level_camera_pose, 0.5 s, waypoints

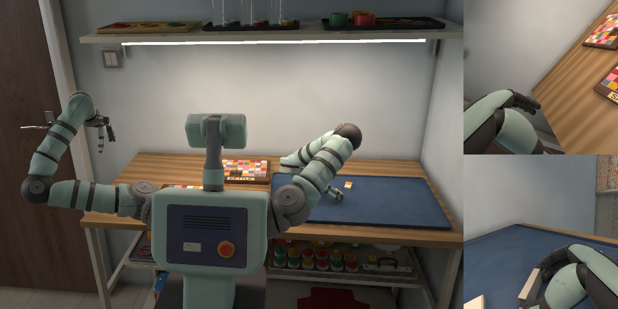R 364 780 1339, 77 60 23, 28 0 -96, 45, tips 13 11 105, 18 69 105, 3 66 105. L -459 551 1331, 0 100 0, -15 0 -99, 81, tips 13 10 103, 18 -89 104, 3 -90 105. Base. Camera 1643, -1 41 91, 100 3 0
R591695585577560523528500404045t500500500i500500500m500500500 L385638583500600500485500401081t500500500i500500500m500500500 B500500500

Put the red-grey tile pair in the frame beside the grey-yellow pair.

R591695585577560523528500404055t500495500i500506500m500507500
